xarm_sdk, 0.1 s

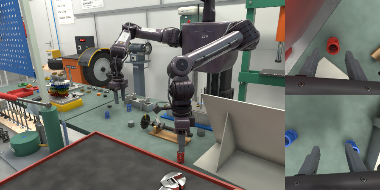R 504 -286 938, 0 0 -100, -98 -18 0, 45. L 632 262 935, 0 0 -100, -74 -68 0, 45. Base. Camera 1169 679 1360, -62 -71 -32, -74 67 -5
right.set_servo_cartesian([504.5, -285.7, 937.6, 179.8, -0.1, -79.8])
right.set_gripper_position(347)
left.set_servo_cartesian([632.1, 261.8, 934.8, -179.8, -0.1, -47.5])
left.set_gripper_position(351)
base.move(0.0, 0.0, 0.0)

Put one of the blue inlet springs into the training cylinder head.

right.set_servo_cartesian([486.9, -278.4, 939.9, 180.0, -0.1, -80.1])
left.set_servo_cartesian([631.8, 261.8, 935.1, -179.8, -0.1, -47.4])
